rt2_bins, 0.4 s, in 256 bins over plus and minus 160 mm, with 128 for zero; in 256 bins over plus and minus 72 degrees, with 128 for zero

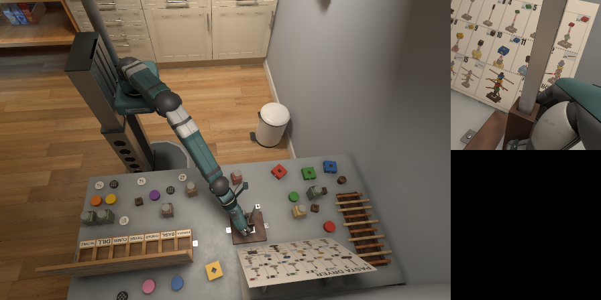R 518 -660 80, 49 -4 -87, 1 -100 6, 25, tips 15 24 125, 22 64 126, 4 64 125. Base. Camera 358 -894 1115, 8 50 -86, 99 -11 3

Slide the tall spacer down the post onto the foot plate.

0 128 127 122 128 128 128 227 128 128 128 128 128 128 128 128 128 128 128 128
